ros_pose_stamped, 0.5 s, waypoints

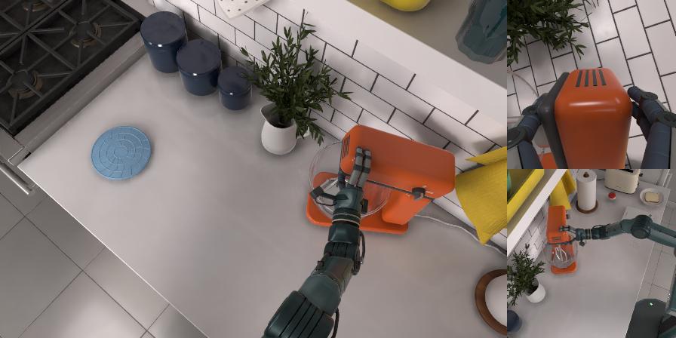R 776 12 349, 89 46 1, 11 -23 97, 85, tips 0 -55 122, 10 45 124, -10 45 123. Camera 312 -68 1215, 32 26 -91, 63 -78 0
pose: {position: {x: 0.7759, y: 0.0118, z: 0.3495}, orientation: {x: 0.437, y: 0.551, z: 0.649, w: 0.289}}
gripper: {position: 0.0855}
thumb: {thumb_x: 0.0000, thumb_y: -0.0546, thumb_z: 0.1215}
index: {index_x: 0.0097, index_y: 0.0452, index_z: 0.1235}
middle: {middle_x: -0.0097, middle_y: 0.0453, middle_z: 0.1234}

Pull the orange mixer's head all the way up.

pose: {position: {x: 0.7981, y: -0.0322, z: 0.4219}, orientation: {x: 0.535, y: 0.462, z: 0.689, w: 0.162}}
gripper: {position: 0.0704}
thumb: {thumb_x: 0.0000, thumb_y: -0.0345, thumb_z: 0.1243}
index: {index_x: 0.0097, index_y: 0.0322, index_z: 0.1236}
middle: {middle_x: -0.0097, middle_y: 0.0310, middle_z: 0.1234}
